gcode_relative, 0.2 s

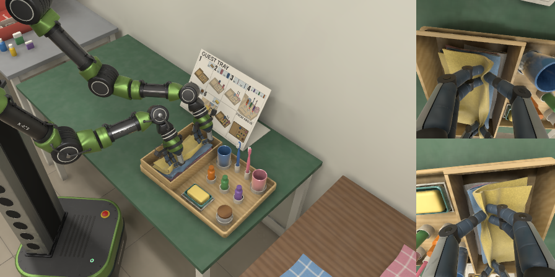R 578 6 84, 0 0 -100, -78 63 0, 0, tips 0 -7 142, 12 9 145, -12 12 145. L 684 138 84, 0 0 -100, 78 -63 0, 0, tips 0 5 142, 12 -11 145, -12 -9 145. Base. Camera 776 -1022 1312, -4 69 -72, 100 6 0

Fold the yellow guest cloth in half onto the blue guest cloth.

T1 G91 G1 X3.6 Y-3.5 Z-0.7
T2 G91 G1 X4.6 Y-3.1 Z-0.8
